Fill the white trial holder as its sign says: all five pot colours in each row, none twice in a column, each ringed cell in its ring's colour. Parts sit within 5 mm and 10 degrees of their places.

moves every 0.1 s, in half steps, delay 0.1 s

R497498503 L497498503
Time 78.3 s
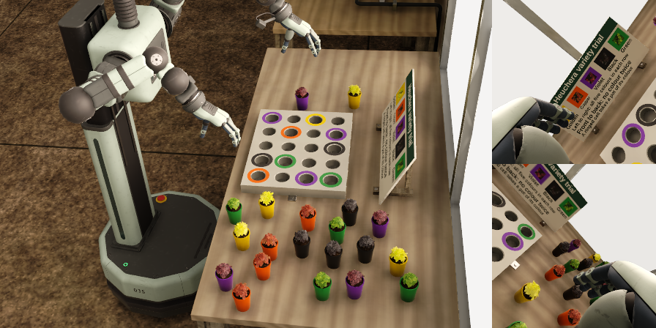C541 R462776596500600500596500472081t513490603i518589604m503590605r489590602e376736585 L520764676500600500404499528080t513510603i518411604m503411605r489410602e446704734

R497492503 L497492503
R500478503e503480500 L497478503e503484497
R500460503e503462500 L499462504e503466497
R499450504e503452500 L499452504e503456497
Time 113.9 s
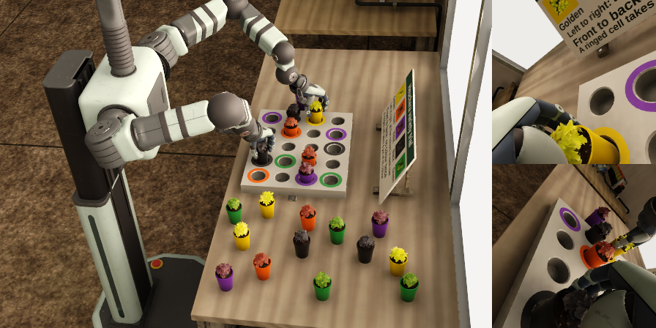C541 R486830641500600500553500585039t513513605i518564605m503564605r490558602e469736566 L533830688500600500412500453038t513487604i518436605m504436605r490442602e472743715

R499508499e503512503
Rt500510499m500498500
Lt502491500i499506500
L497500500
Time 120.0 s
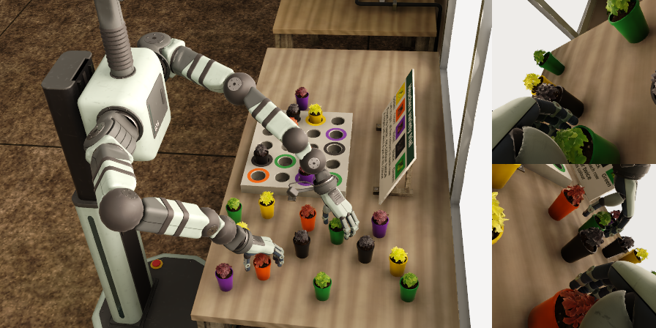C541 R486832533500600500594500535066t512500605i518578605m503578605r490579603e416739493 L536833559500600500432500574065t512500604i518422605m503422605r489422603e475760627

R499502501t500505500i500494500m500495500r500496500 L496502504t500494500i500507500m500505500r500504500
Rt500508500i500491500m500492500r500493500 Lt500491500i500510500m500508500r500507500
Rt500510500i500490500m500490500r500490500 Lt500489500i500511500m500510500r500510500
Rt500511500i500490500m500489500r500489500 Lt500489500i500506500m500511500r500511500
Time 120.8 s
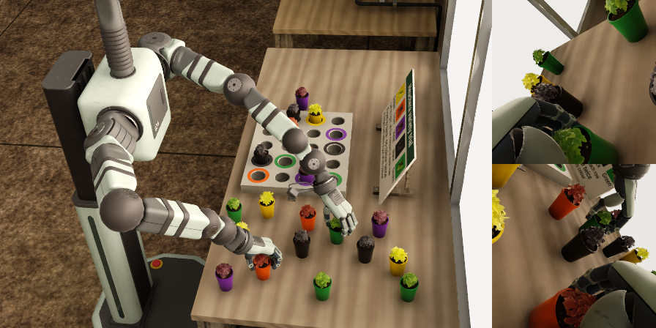C541 R486832533500600500594500535040t512512605i518564605m503565606r490563603e416740493 L536833559500600500432500574041t513489605i517435605m503436605r490437602e475760627

R499464504t501509499e486494497 L496460507t501489499i500505500
R499438516t501510498i500494499m500497499r500498500 L495434520i500506500m500503500r500502500
R498420531499498499500r500497500 L492420537t500491499m500504500r500502500e532432556
R498420557t500509499i500493499m500496500 L494420564t500493499i500506499e538432581
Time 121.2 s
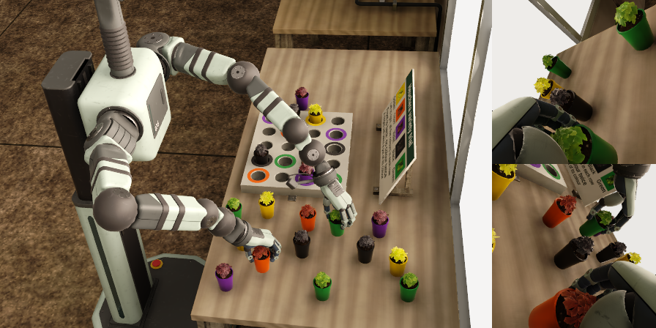C541 R485822535500600500594500535038t513513604i518564605m503565605r490559603e413736493 L536822562500600500432500573039t513487604i518435606m503435605r490440602e480749634

R498432582500496500500 L494432586t500494499i500505499m500503499
R499450599500496500500 L499450605
R497464606500496500500 L499466610t500492499
R498478609500496500500 L500480612t500492499m500502500
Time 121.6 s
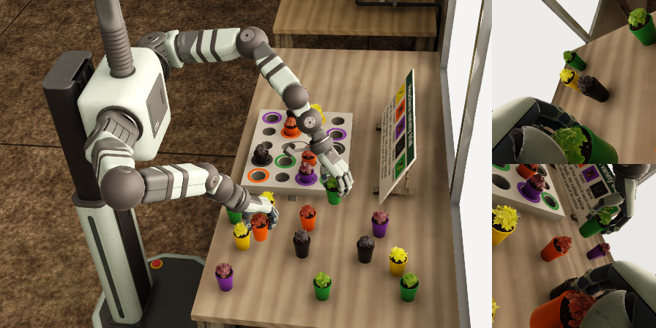C541 R485811554500600500593500538038t513513604i518562605m503564606r490558603e423725499 L536811582500600500432500573039t512487604i518436605m503436605r490441602e486737657

R496486610500496500500 L502488613t501493499
R496492613500496500500e593464579 L503494615
R496496613501494499500e589472589 L503496617e492496598
R496498613e582474599 L502498616e486500595
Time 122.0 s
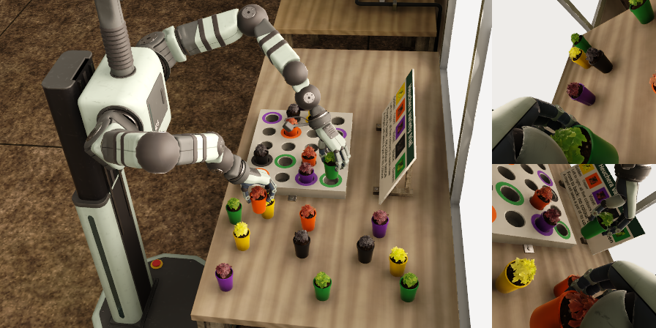C541 R484809576500600500591500541038t513513604i518562605m503564606r490558603e442716516 L537809605500600500432500573039t513487604i518436605m503435605r490441602e486733679

R498498612500496500500 L496500616e479500594
R498498612500496500500 L489500615e472500592
R496500610500496500500 L481498612e466502590
R495502609501496499500 L471502608e459504588
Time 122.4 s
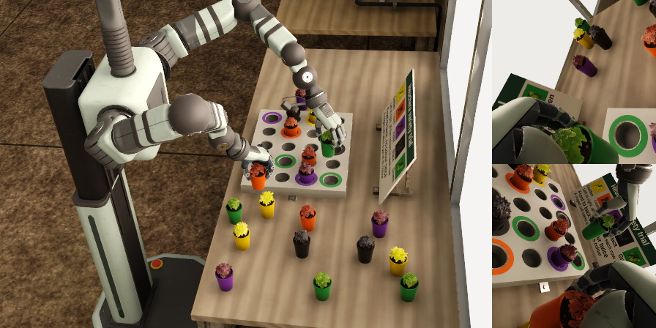C541 R484809600500600499590500543038t513513604i518562605m503564606r490558603e455711541 L535810629500600500432500573039t513487604i518436605m503435605r490441602e479733699

R495504606501494499500 L463504604e455510584
R494508595 L460510590
R496512576500496500500 L462512571
R497516550 L471516547
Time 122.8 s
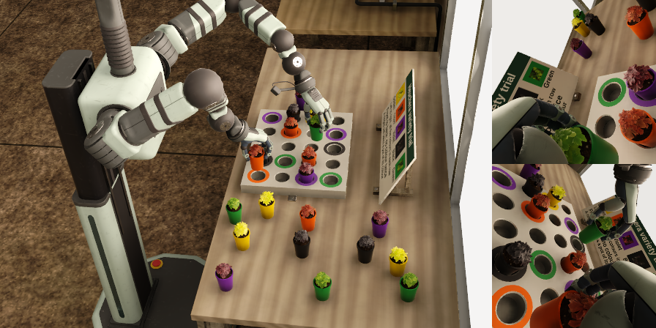C541 R483811620500600499589500546038t513513604i518562605m503564606r490558603e460713561 L527812649500600499432501573039t513487604i518436605m503435605r490441602e469735715

R498516528 L482514527
R499510510 L490510510
R499502501
hold
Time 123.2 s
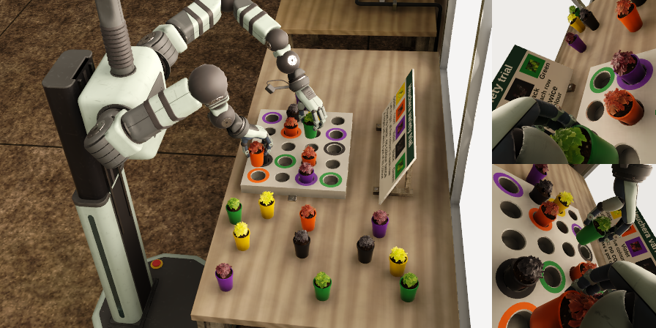C541 R483814624500600500589500546038t513513604i518562605m503564606r490558603e461715566 L525814652500600500432500574039t513487604i518436605m503435605r490441602e467736719

hold
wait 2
R497500497 L500498497
R497500494 L500498494
hold
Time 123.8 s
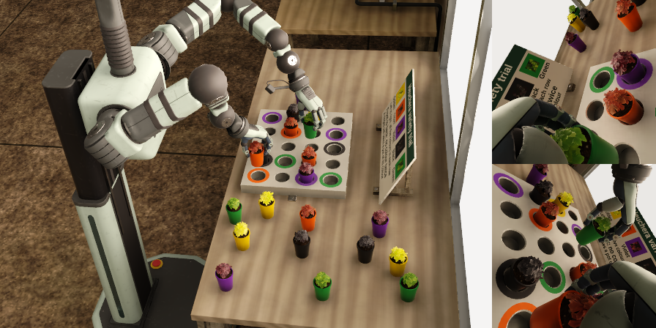C541 R483814624500600500588500547038t513513604i518562605m503564606r490558603e461715566 L525814652500600500432500573039t513487604i518436605m503435605r490441602e467736718

hold
hold
R497520500 L497518497
R497542500 L497538494
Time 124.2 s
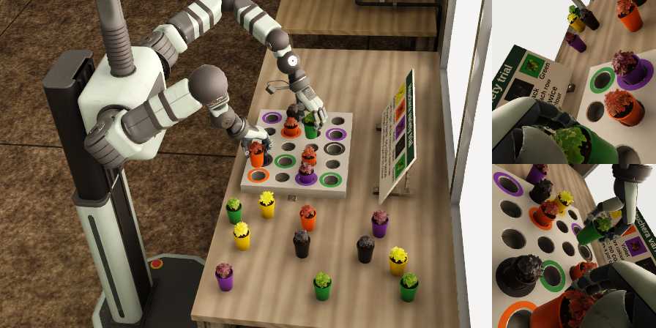C541 R483814623500600500589500547038t513513604i518562605m503564606r490558603e462716566 L526814652500600500432500573039t513487604i518436605m503435605r490441602e467737718

R499558499 L500556494
R500558497 L499558496
R497554497 L497554497
R496544499 L496542499
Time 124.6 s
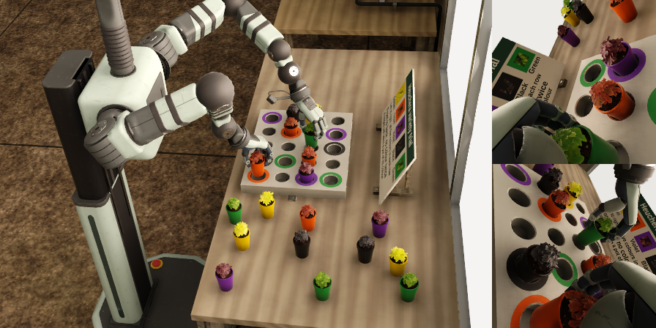C541 R483826623500600500589500547038t513513604i518562605m503564606r490558603e466725569 L526826651500600500432500573039t513487604i518436605m503435605r490441602e471742716

R496532499 L497530500
R499518499 L497518500
R499508499
Rt499509499i499496500m500496499r500499499
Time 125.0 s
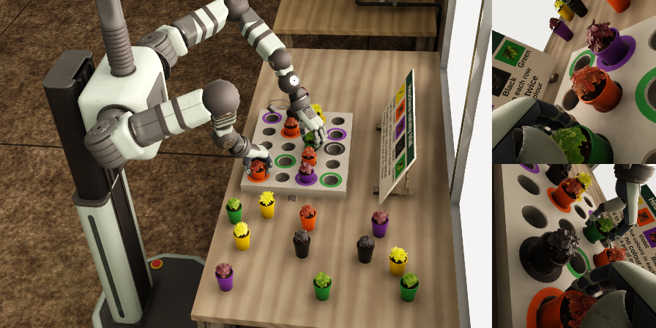C541 R483832624500600500588500547038t513513604i518562605m503564606r490558603e467729570 L526832651500600500432500573039t513487604i518436605m503435605r490441602e472744715

L497500497
hold
Rt499507499i500496499m501497499r500499500 Lt500495500i499503500m501502500
R497502497t500502500i500499500m500499500 Lt500498500i500501500m500501500
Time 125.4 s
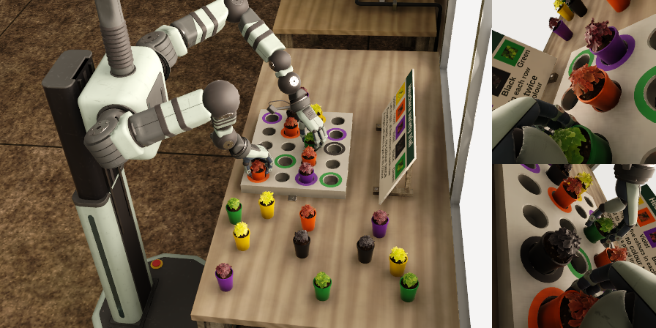C541 R483832624500600500588500547038t512513604i517563605m503564605r490558602e467729570 L526832651500600500432500573039t513487604i518436605m503435605r490441602e472744715

Rt500499500i500501500m500501500r500501500 L499502499t500501500i500499500m500499500
Lr500499500
Rt500499500i500501500m500501500r500502500 Li500499500m500499500r500498500
Rt500499500i500501500m500501500r500502500 Lt500501500i500499500m500498500
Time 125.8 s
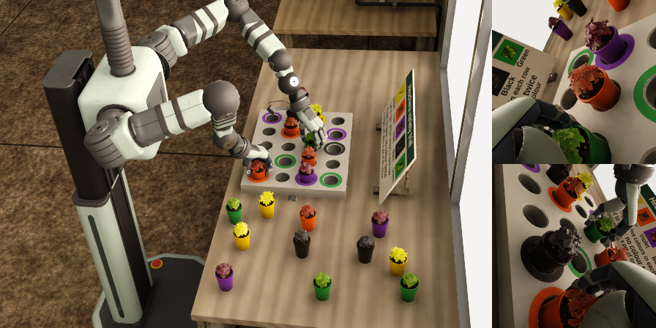C541 R483832624500600500589500547041t513512604i518564605m503565606r489559602e467729570 L526832651500600500432500573041t512489604i518435605m503435605r490441602e472744715

Rt500497500i500503500m500503500r500503500 Lt500503500i500497500m500496500r500496500
R499494499t500494500i500508500m500507500r500508500 L496492499t500506500i500493500m500493500r500491500
R497488500t500492500i500510500m500509500r500514500 L496488499t500509500i500490500m500491500r500487501
R497474500t500491500i500511500m500510500r500516500 L499478499t500509500i500490500m500491500r500486500
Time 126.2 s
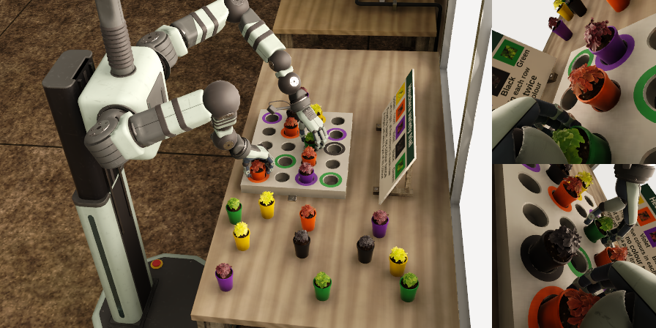C541 R483831624500600500589500547053t512506604i518572606m503572606r489568602e467728570 L525831651500600500432500573054t512494604i518428606m503427606r489431602e472744715

R497460494e491474483 L497468497t500506500
R498442476i500503500e485458461 L497450492
R498432451500498500500 L495440482r500498500
R497442419 L494440458e508474483
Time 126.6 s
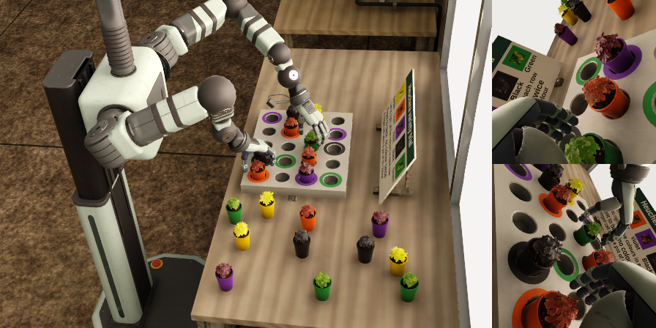C541 R483821619500600500588500547066t512500604i518578606m503578606r489578602e464720562 L525823650500600499432500573066t512500604i518422605m503422605r489422602e470739716

R497464394500496500500 L489454431e522480466
R495482384500496500500 L489472411e535484447
R492492381500496500500 L489488403t500499500e540490436
R488496383500496500500 L489496403
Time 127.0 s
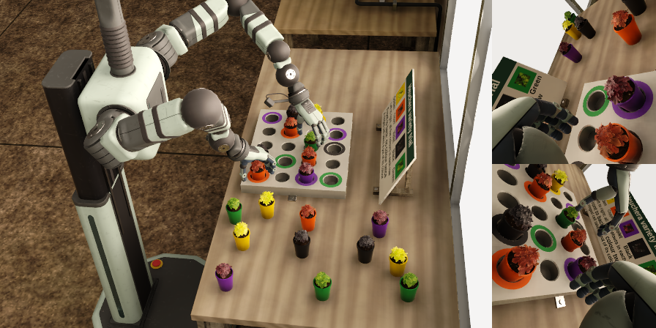C541 R483816596501600500587500549066t512500604i518578606m503578606r489578602e456716536 L524816633500600500432500574066t512500604i518422605m503422605r489421602e476735706

R483498383500496500500 L487496404
R478498384499496501500e407530369 L486496403
R474500383499496501500e392536379 L486498403
R470500385500494500500 L487498404
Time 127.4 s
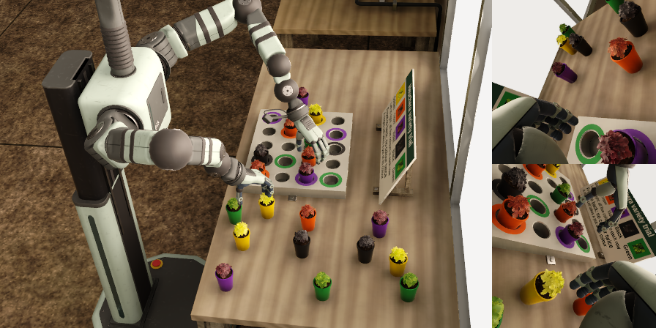C541 R479815572500600500586500552066t512500604i518578606m503578606r489578602e437722509 L522816613500600500432500573065t512500604i518422605m503422605r489421602e483734690

R467498387 L487500404
R461498390499496501500 L487500404
R457498395499496501500 L487498410e510510412
R463500414 L490498427e506516431
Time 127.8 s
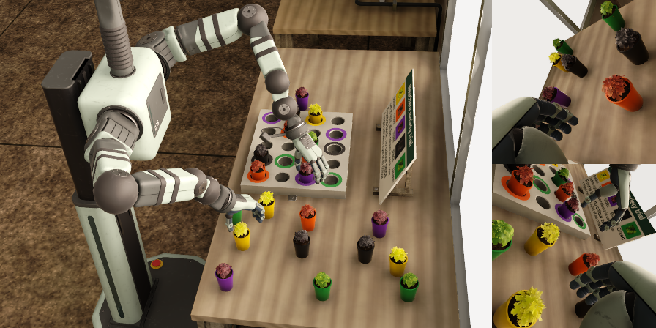C541 R472815549500600500584500555066t512500604i518578606m503578606r489578602e407733492 L519816593500600500432500574065t512500604i518422605m503422605r489421602e487734671

R468500435500498500500e401602479 L492500445
R474500447499496501500e419636491 L495500456
R474500450499496501500e434654508 L494502455
R468502438499498501500e444624521 L491502449
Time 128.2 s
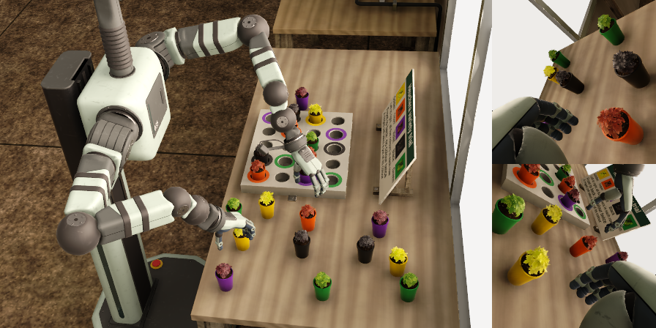C541 R467816536501600501582499557066t512500604i518578606m503579606r489578602e389761490 L518817582500600500432500573065t512500604i518422605m503422605r489421602e487737661

R462504430499498501500e448570522 L491502449
R467508443e461528515 L492506462
R478506465e476508507 L497506477
R490502487 L498504493
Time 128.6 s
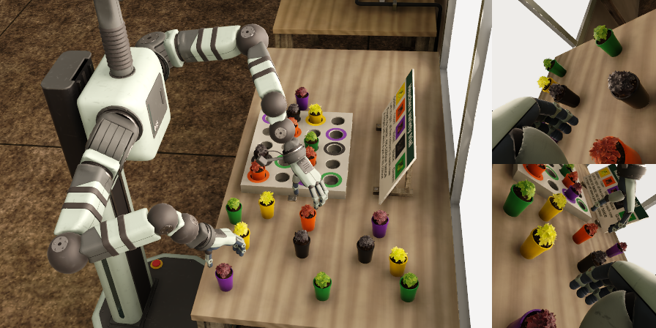C541 R461817525500600501582499558066t512500604i518578606m503579606r489578602e380771494 L517818573500600500432500574065t512500604i518422605m503422605r489421602e486739653

R497500497 L500500500
hold
R499498501
hold
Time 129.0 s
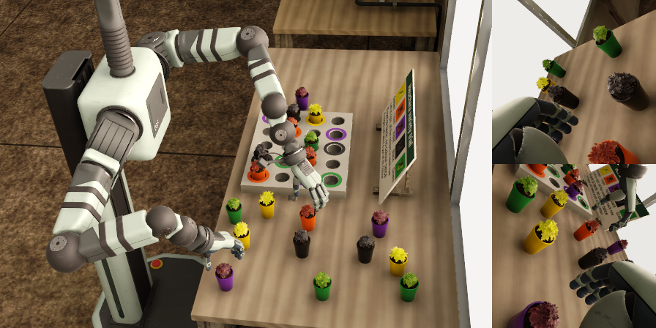C541 R461817524500600500582500558066t512500604i518578606m503579606r489578602e379771494 L517818572500600500432500573065t512500604i518422605m503422605r489421602e486739652

hold
R499498504 L499498504
R500498506 L499498507
hold
hold
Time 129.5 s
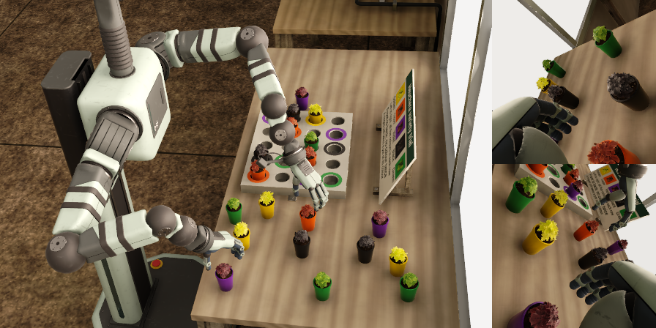C541 R461817525500600500582500558066t512500604i518578606m503579606r489578602e380771494 L517818573500600500432500574065t512500604i518422605m503422605r489421602e486739653

R497498503
L499500501
R497514503 L499516501
R497538500 L499540504
R497556500 L499554504
